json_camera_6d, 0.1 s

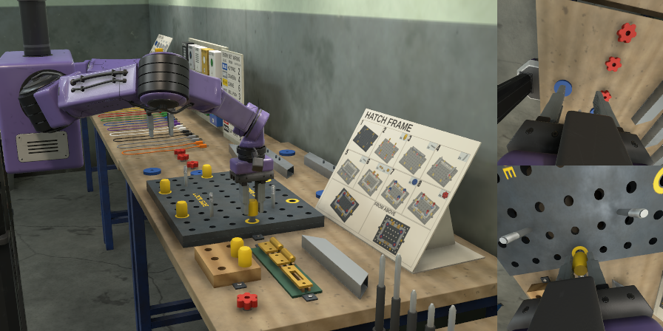R 9 101 1459, 2 96 27, 94 -10 32, 27. L -291 -110 2014, 1 96 27, 95 -10 30, 55. Base. Camera 1384, -1 -96 -27
{"right": {"position": [0.009, 0.101, 1.459], "rotation": [-0.335, -0.250, 0.908, 0.942, -0.104, 0.319], "gripper": 0.027}, "left": {"position": [-0.291, -0.110, 2.014], "rotation": [-0.320, -0.256, 0.912, 0.947, -0.100, 0.305], "gripper": 0.055}, "base": [0.000, 0.000, 0.000]}

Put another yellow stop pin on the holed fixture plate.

{"right": {"position": [0.009, 0.108, 1.461], "rotation": [-0.335, -0.250, 0.908, 0.942, -0.106, 0.318], "gripper": 0.018}, "left": {"position": [-0.291, -0.110, 2.014], "rotation": [-0.320, -0.256, 0.912, 0.947, -0.100, 0.305], "gripper": 0.055}, "base": [0.000, 0.000, 0.000]}
